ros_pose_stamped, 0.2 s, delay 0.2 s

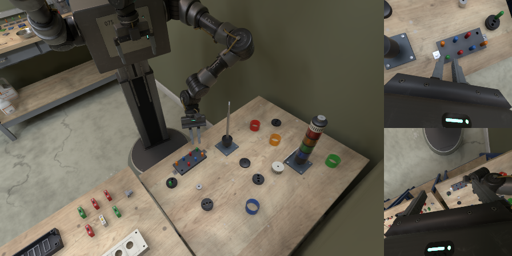R 316 -10 458, 0 0 -100, 0 100 0, 110. L 496 110 64, 51 -19 -84, -34 -94 0, 20. Base. Camera 1101 -134 862, -63 24 -73, 44 90 -8
right_pose: {position: {x: 0.3162, y: -0.0098, z: 0.4578}, orientation: {x: 0.000, y: -1.000, z: 0.000, w: 0.000}}
right_gripper: {position: 0.1100}
left_pose: {position: {x: 0.4963, y: 0.1105, z: 0.0642}, orientation: {x: 0.944, y: -0.165, z: 0.281, w: 0.050}}
left_gripper: {position: 0.0196}
base: {forward: 0.0000, left: 0.0000, turn_left: 0.000}

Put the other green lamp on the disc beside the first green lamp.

right_pose: {position: {x: 0.3165, y: -0.0108, z: 0.4578}, orientation: {x: 0.000, y: -1.000, z: 0.000, w: 0.000}}
left_pose: {position: {x: 0.4989, y: 0.1088, z: 0.0606}, orientation: {x: 0.944, y: -0.166, z: 0.280, w: 0.050}}
